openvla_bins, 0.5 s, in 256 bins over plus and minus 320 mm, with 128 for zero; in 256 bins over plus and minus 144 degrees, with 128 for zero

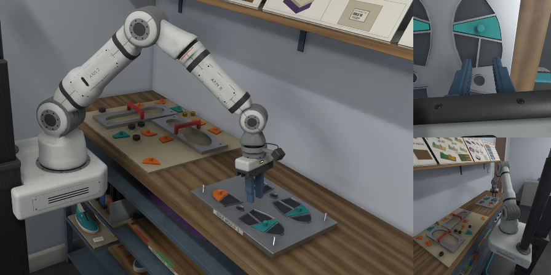R 135 163 1296, 4 95 30, -70 24 -68, 29. Base. Camera 763, 9 -91 -41

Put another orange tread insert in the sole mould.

91 107 160 127 134 131 66 128 128 128
